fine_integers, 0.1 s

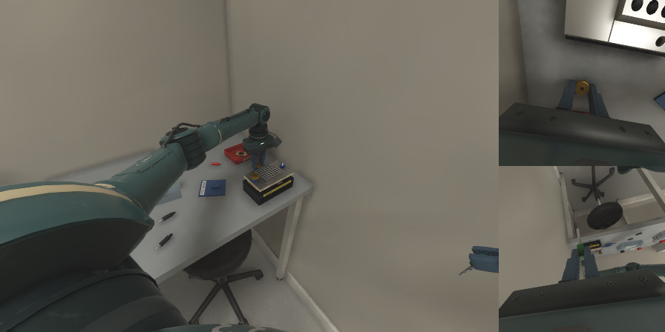R 409 -147 190, 21 67 -71, -95 32 2, 10. L 612 376 15, 0 -2 -100, -93 38 -1, 24. Base. Head 36 37. Camera 100 51 460, 65 47 -60, 58 -81 0
40910,-14654,19035,-14267,19962,6040,1020,61188,37626,1486,17478,-26041,233,2433,0,0,0,6230,6432

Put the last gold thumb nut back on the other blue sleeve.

40908,-14657,19040,-14266,19961,6040,36,61187,37625,2386,17487,-26044,231,1551,-4,-23,2,6224,6434
